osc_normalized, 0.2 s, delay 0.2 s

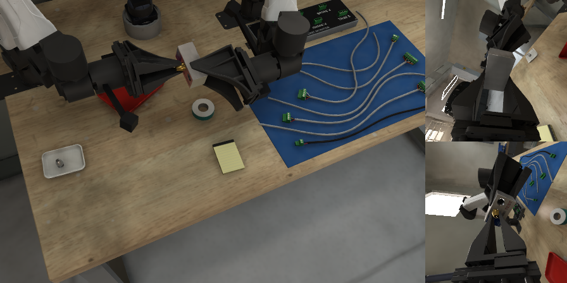R 346 -38 1017, 0 100 -3, 32 -2 -95, 13. L 355 -4 1008, 3 -100 3, -30 -3 -95, 40. Camera 777 -190 1540, -44 25 -86, 42 91 4

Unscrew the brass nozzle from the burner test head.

[-0.001, 0.001, -0.004, 0.000, 0.000, 0.000, 0.92, -0.002, 0.001, -0.005, 0.000, 0.000, 0.000, 0.21]
